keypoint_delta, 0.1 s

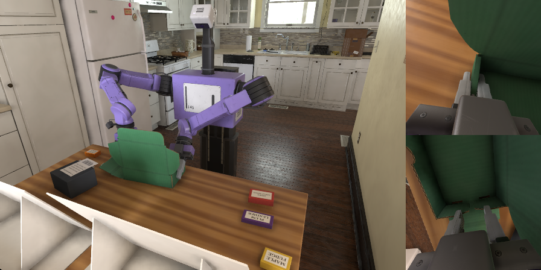R -312 516 931, -1 100 -4, -29 -4 -96, 40. L -112 548 846, -20 66 -72, -96 2 28, 14. Base. Camera 582, -1 41 91, 100 1 0

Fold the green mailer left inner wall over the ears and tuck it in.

R498512498502499508499501499 L498511495506502501497503504 B500500500
